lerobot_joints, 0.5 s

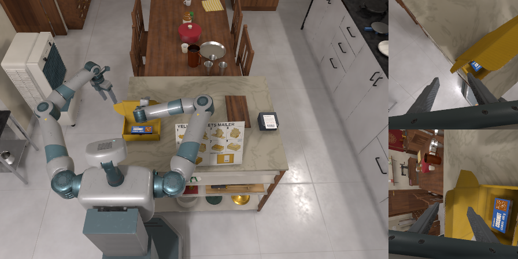R joints 103 24 -103 123 -136 89 20, 670 -60 281, 79 -2 -61, -60 10 -79, 74. L joints 95 29 -86 69 100 -92 12, 734 185 249, -3 -18 -98, -48 -86 17, 74. Torso joints 752. Base. Camera -468 -287 1637, 57 -3 -82, -2 -100 3
{"right_j1.pos": 102.6, "right_j2.pos": 24.4, "right_j3.pos": -102.6, "right_j4.pos": 122.9, "right_j5.pos": -136.3, "right_j6.pos": 88.7, "right_j7.pos": 19.6, "right_grip.pos": 58, "left_j1.pos": 94.6, "left_j2.pos": 29.2, "left_j3.pos": -85.7, "left_j4.pos": 68.8, "left_j5.pos": 100.1, "left_j6.pos": -91.9, "left_j7.pos": 11.9, "left_grip.pos": 58, "t1.pos": 752.0, "forward.pos": 0.0, "left.pos": 0.0, "turn_left.pos": 0.0}

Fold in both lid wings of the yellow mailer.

{"right_j1.pos": 103.1, "right_j2.pos": 31.4, "right_j3.pos": -94.2, "right_j4.pos": 115.8, "right_j5.pos": -113.9, "right_j6.pos": 87.7, "right_j7.pos": 19.1, "right_grip.pos": 58, "left_j1.pos": 94.6, "left_j2.pos": 29.1, "left_j3.pos": -85.7, "left_j4.pos": 68.8, "left_j5.pos": 100.1, "left_j6.pos": -91.9, "left_j7.pos": 11.9, "left_grip.pos": 58, "t1.pos": 752.1, "forward.pos": 0.1, "left.pos": 0.0, "turn_left.pos": 0.0}
